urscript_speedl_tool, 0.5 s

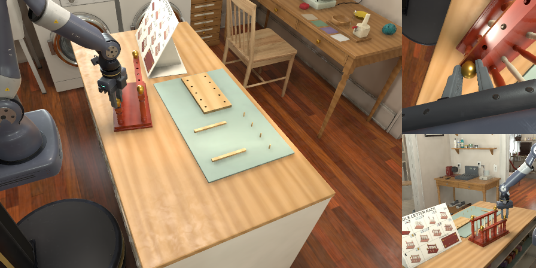R -277 759 907, 0 100 -1, 37 1 93, 25. Base. Camera 891, 3 71 70, 100 -4 0

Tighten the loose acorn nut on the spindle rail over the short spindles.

speedl(in_tool([0.000, 0.001, 0.001, 0.00, -0.01, 2.07]), a=5)
rq_move(255)
set_base([0.000, 0.000, 0.000])
